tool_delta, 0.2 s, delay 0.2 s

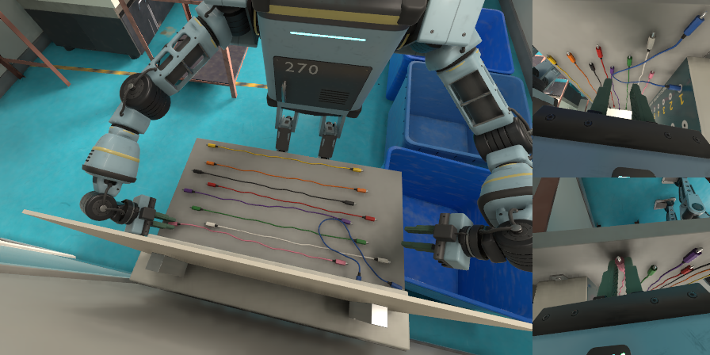R -330 745 203, 58 82 -1, 2 0 100, 12. L 344 631 131, -52 82 24, -42 0 -91, 30. Base. Camera 765, -3 90 44, 100 3 0

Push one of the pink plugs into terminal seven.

R501500502500500500488 L500500500 B500500500
